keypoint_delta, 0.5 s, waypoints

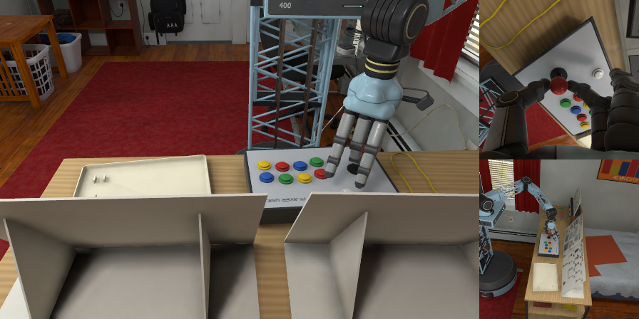R 264 433 627, 0 100 0, -53 0 -85, 28, tips 0 -28 175, 30 100 174, 0 23 177, -30 106 171. Camera 537, 0 59 81, 100 0 0

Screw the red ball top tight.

R502499500507500464493500531t500518494i500495502m500473489r500501499
